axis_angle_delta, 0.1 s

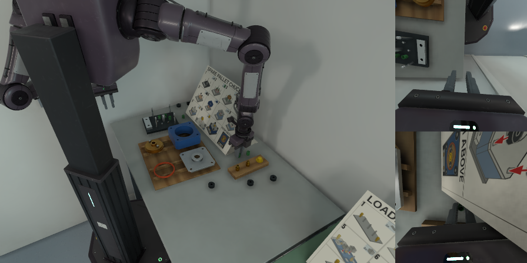R 288 -468 772, 5 6 -100, 86 -51 1, 15. L 248 183 922, 0 0 -100, -71 71 0, 23. Base. Camera -604 -623 1590, 73 29 -61, 36 -93 -2

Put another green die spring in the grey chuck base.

right position: -0.2 -0.3 0.4; rotation: -0.83 0.56 0.00 1.2; gripper: 0.0
left position: 0.0 0.0 0.0; rotation: -0.98 0.17 0.00 0.1
base: 0.0 0.0 0.0
